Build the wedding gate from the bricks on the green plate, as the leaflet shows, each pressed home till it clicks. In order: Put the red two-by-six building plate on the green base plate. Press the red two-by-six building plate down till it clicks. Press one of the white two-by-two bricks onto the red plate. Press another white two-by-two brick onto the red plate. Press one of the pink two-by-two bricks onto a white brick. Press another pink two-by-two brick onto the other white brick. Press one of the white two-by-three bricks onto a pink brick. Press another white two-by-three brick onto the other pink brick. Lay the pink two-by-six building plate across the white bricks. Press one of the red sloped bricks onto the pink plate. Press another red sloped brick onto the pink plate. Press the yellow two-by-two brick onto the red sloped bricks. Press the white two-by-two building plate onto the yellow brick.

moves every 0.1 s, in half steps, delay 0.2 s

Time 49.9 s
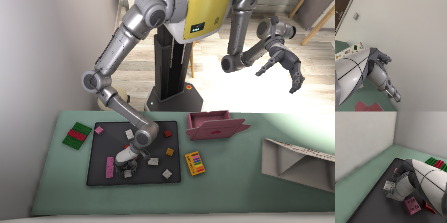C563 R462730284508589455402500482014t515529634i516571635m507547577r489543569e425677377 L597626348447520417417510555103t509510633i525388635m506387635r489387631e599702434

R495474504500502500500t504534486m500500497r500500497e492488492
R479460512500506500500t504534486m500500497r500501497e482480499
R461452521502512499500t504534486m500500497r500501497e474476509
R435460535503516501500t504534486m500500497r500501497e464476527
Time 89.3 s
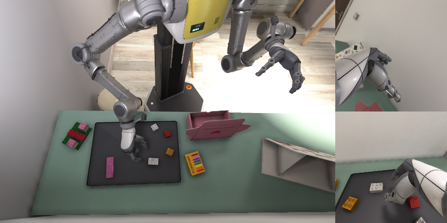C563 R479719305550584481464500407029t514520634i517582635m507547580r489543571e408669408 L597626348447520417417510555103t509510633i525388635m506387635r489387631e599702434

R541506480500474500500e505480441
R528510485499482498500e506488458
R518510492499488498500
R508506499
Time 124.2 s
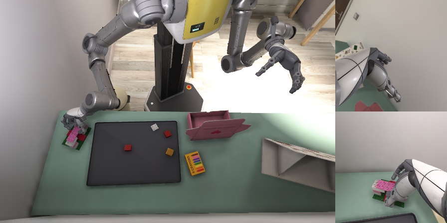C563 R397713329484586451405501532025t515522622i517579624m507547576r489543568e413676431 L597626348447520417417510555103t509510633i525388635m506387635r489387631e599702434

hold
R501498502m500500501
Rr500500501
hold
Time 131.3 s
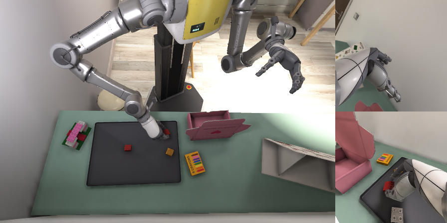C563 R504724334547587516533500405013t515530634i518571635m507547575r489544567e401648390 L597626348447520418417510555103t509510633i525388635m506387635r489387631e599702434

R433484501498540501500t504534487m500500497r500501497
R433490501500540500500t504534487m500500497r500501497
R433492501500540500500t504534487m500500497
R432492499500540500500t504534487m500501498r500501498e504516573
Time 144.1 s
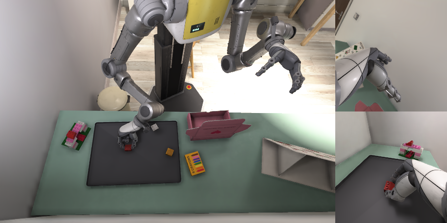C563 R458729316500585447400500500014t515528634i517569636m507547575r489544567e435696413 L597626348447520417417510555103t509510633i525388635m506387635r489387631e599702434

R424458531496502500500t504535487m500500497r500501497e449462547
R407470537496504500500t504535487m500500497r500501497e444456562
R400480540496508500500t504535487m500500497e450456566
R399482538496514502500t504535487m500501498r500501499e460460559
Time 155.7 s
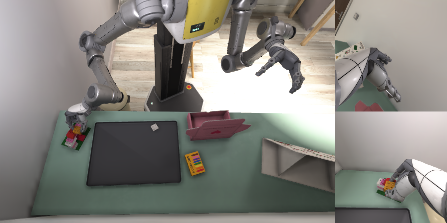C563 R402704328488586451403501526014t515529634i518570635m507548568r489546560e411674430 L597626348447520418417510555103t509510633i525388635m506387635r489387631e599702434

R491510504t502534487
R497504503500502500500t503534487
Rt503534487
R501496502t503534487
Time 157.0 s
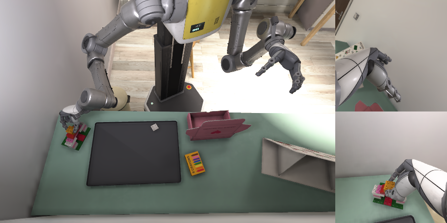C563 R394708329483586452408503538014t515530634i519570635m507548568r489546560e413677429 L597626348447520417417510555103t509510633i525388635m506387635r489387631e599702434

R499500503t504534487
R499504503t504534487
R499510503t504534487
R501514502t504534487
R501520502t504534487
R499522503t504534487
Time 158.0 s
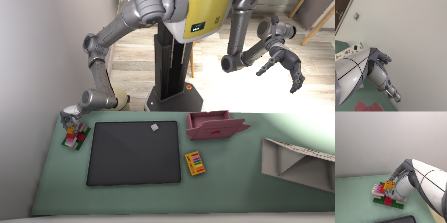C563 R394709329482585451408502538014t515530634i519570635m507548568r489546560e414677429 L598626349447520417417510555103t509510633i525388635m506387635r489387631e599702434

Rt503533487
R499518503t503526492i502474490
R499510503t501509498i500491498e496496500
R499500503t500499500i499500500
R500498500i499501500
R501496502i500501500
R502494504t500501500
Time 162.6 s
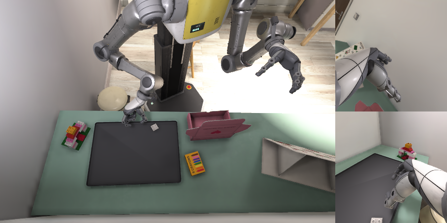C563 R470720341515585450405499470027t515520622i517579624m506547580r489544572e425687434 L597626348447520417417510555103t509510633i525388635m506387635r489387631e599702434

R568520510503478501500t500507499i501492498m500500498r500500498e518516481
R543520507503486501500t500501500i500501500m499500500r500500499e512510488
R524516505500492500500i500502500e507504495
R511510504500496500500m500500501r500500501
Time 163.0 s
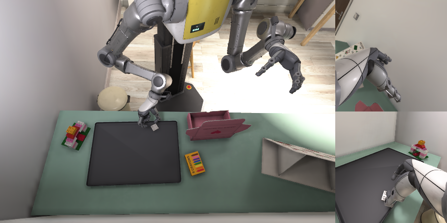C563 R488724344523586455412499453021t515524622i517576623m507547580r489543571e430692429 L597626348447520417417510555103t509510633i525388635m506387635r489387631e599702434

R503502503
hold
hold
R501508502499498498500
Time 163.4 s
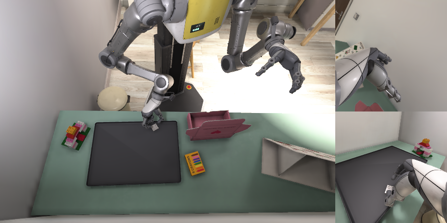C563 R491727344524587456413499450022t515524622i517578623m507547580r489543571e431692428 L597626348447520417417510555103t509510633i525388635m506387635r489387631e599702434

R499518503
R498526501
R498526501
R501522502
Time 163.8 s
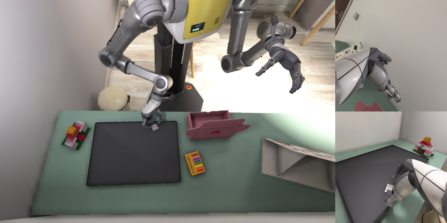C563 R491729344525586456414499449022t515524622i517578623m507547580r489543571e430692429 L597626348447520417417510555103t509510633i525388635m506387635r489387631e599702434

R502514504e497498497
R502506504e496498495
hold
hold
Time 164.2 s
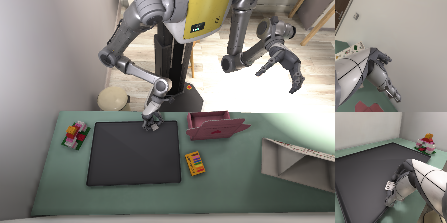C563 R491733344525586456414499449022t515524622i517578623m507547580r489543571e430692430 L597626348447520417417510555103t509510633i525388635m506387635r489387631e599702434

hold
Rt500503500i500497500
Rt501505500i501495500
hold
Rt501505500i501495500
Rt501504500i500495500
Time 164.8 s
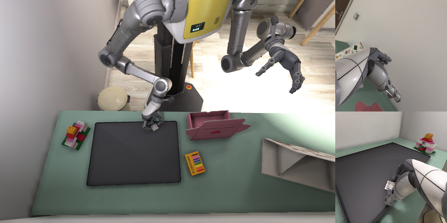C563 R491734344525586456414499449018t516527622i518574623m507547580r489543571e430692429 L597626348447520417417510555103t509510633i525388635m506387635r489387631e599702434

Rt501504500
Rt500499500i499500500
Rt500505499i501495498m500500499r500500499
Rt501511497i502489495m500500497r500500497
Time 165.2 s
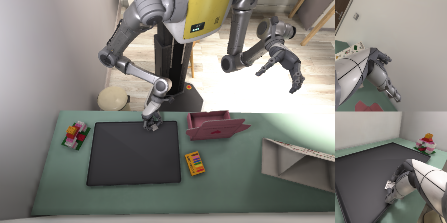C563 R491733344525586456414499449013t516530622i518571624m507547580r489543571e430692429 L597626348447520417417510555103t509510633i525388635m506387635r489387631e599702434

Rt501515496i502485494m500500496
Rt501515496i502485494r500500497
Rt502515495m500500497r500500497
Rt501515495m500500497r500500497
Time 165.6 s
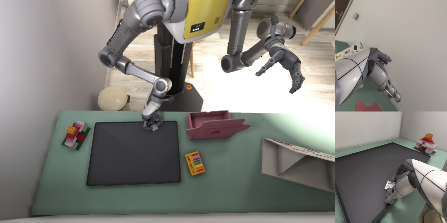C563 R491733344525586456414499449012t516530622i518571624m507547577r489544569e430692429 L597626348447520417417510555103t509510633i525388635m506387635r489387631e599702434

Rt501515495m500500497r500500497
Rt501515495m500500497r500501497
Rt501515495m500500497r500501497
Rt501515495m500500497r500501497
R500500500t501515495m500500497r500501497
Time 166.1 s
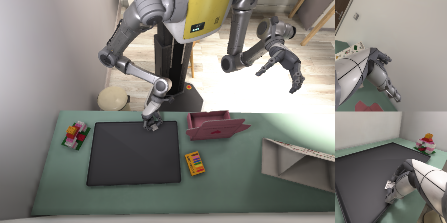C563 R491733344525586456414499449012t516531622i518571624m507547573r489544565e430692429 L597626348447520417417510555103t509510633i525388635m506387635r489387631e599702434

Rt501515495m500501498
Rt501515495m500501498r500501499
Rt501515495m500502499r500501499
Rt501515495m500501499
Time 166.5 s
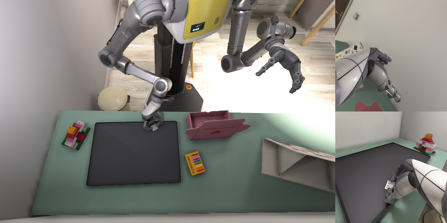C563 R491733344525586456414499449013t516531622i518571624m507548569r489545561e430692429 L597626349447520417417510555103t509510633i525388635m506387635r489387631e599702434

Rt501515495
R499492503t501515495
R497484503t501515495
R489470500498504501500t501515495
R479458496498508501500t501515495
R459454492499512498500t501515495e487490501
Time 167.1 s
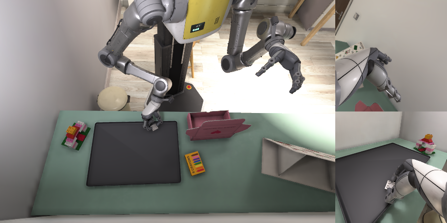C563 R491732344525586457414499449013t516531622i518571624m507549568r489546560e430692429 L597626348447520417417510555103t509510633i525388635m506387635r489387631e599702434

R439456490499518498500t501515495e477482502
R419462485497522499500t501515495e470476507
R404466481496524500500t501515495e469472514
R395474481496526502500t501515495e468470516
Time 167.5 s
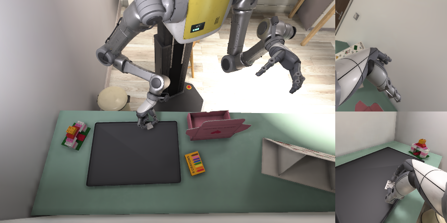C563 R482724342522586454410500456013t516531622i518571624m507549568r489546560e427689430 L597626348447520417417510555103t509510633i525388635m506387635r489387631e599702434

R392476482498528501500t501515495e472470515
R392478484498528501500t501515495e473472514
R391476485498530501500t501515495e478476514
R391474487498530501500t501515495e481478511
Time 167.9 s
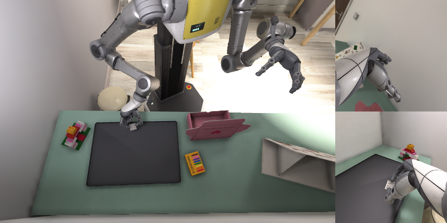C563 R461718338514585450404500473013t516531622i518571624m507549568r489546560e420683433 L597626348447520417417510555103t509510633i525388635m506387635r489387631e599702434

R392472489498530501500t501515495e481478506
R393470490499528503500t501515495e480478500
R392468489501528502500t501515495e482480495
R392464489503530501500t501515495e484482488
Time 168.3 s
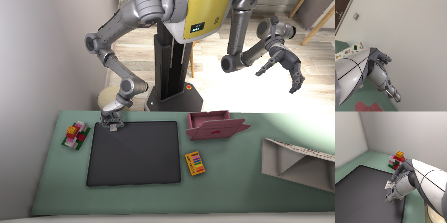C563 R439713334504585447400501493013t516531622i518571624m507549568r489546560e415677436 L597626348447520418417510555103t509510633i525388635m506387635r489387631e599702434

R394464488503530501500t501515495e483484481
R396466487503528503500t501515495e483486477
R400470485503526501500t501515495e486488473
R411478487503524501500t501515495e489490474
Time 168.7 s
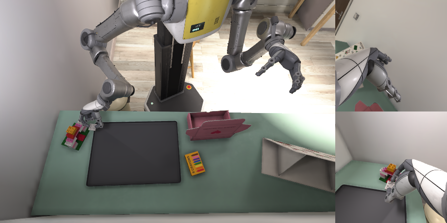C563 R416707332494586448401501512013t516531622i518571624m507549568r489546560e411673435 L597626348447520418417510555103t509510633i525388635m506387635r489387631e599702434

R428490490503520501500t501515495e492494477
R452504495501514502500t501515495
R475510498501508502500t501515495
R492508501t501515495
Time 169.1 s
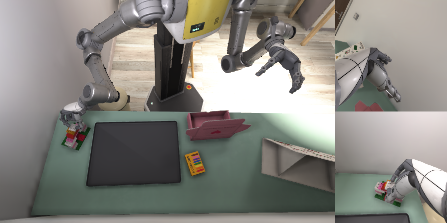C563 R398703329486587452404500528013t516531622i518571624m507549568r489546560e409671430 L597626348447520418417510555103t509510633i525388635m506387635r489387631e599702434

R499502503t501515495
Rt501515495
Rt501515495
Rt501515495
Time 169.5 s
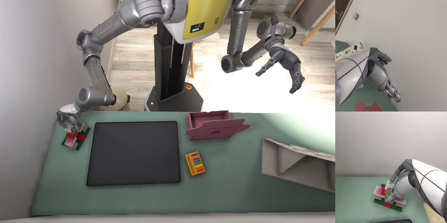C563 R394705328484587453405500531013t516531622i518571624m507549568r489546560e409671429 L597626348447520417417510555103t509510633i525388635m506387635r489387631e599702434

R499502503498498501500t501515495
R499506503496498502500t501515495
R499508503t501515495
R501508502t501515495
Rt501515495
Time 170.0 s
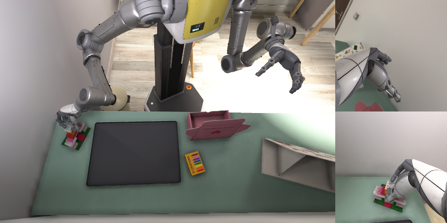C563 R394706328484586452405499530013t516531622i518571624m507549568r489546560e409672430 L597626348447520417417510555103t509510633i525388635m506387635r489387631e599702434

Rt501515495i503484493
R501504502t501515495
Rt501515495
R501502502t501515495
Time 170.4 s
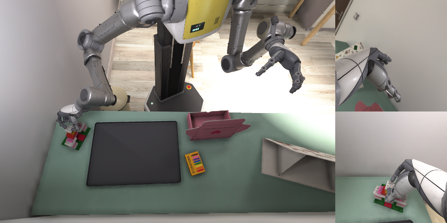C563 R394706328484586452405499530013t516531622i518571624m507549568r489546560e410672430 L597626349447520417417510555103t509510633i525388635m506387635r489387631e599702434

R501498502t501515495
R501494502t501515495
R503494501499500498500t501515495
Rt501515495
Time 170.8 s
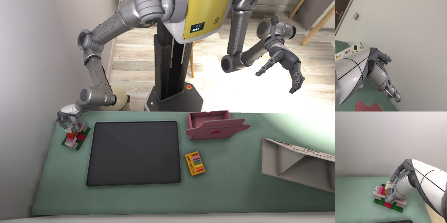C563 R394706328484586452405499530013t516531622i518571624m507549568r489546560e410672430 L597626348447520418417510555103t509510633i525388635m506387635r489387631e599702434

R503502503t501515495
R502504504t501515495
R501504502t501515495
Rt501515495
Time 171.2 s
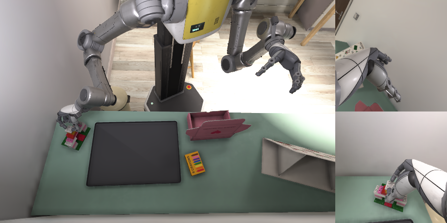C563 R394706328484586451405500531013t516531622i518571624m507549568r489546560e410672430 L597626349447520417417510555103t509510633i525388635m506387635r489387631e599702434

Rt501515495
Rt501515495
Rt502518494i503482492
R501506502t502523491i504477488
R501512502t502524491i504476488e499498503
R499516503t503525491i505475487
R499520503t502524491
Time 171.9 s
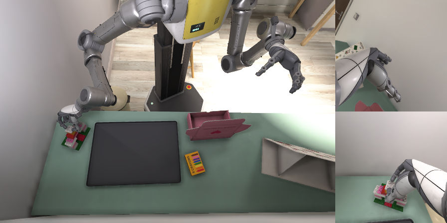C563 R394707328484586451405500531013t516531622i518571624m507549568r489546560e410673430 L597626349447520417417510555103t509510633i525388635m506387635r489387631e599702434

R501518502t502525491
R502520504t503525491i505476488
R502520504t503525491
Rt503525491
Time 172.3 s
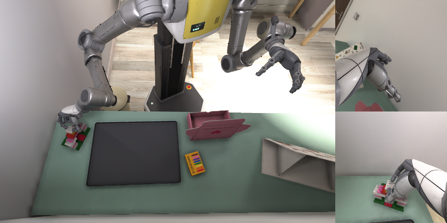C563 R394708328484586451405500530014t516530622i518571623m507549568r489546560e410672430 L597626349447520417417510555103t509510633i525388635m506387635r489387631e599702434

Rt503525491
Rt503525491
R501518502t502519494i503481492
R501508502t501507499i501493498
R501498502t500499500i499500500
R501496502i500501500
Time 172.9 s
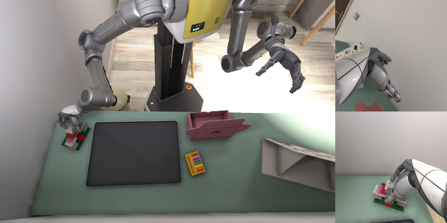C563 R394708328484586451405500531014t516530622i518571623m507549568r489546560e410673430 L598626349447520417417510555103t509510633i525388635m506387635r489387631e599702434

R501494502t500498500
R502494504t500498500i500502500
R502492504t499496500i499504500
R500484504t499494500i499507500m500499505r500498504
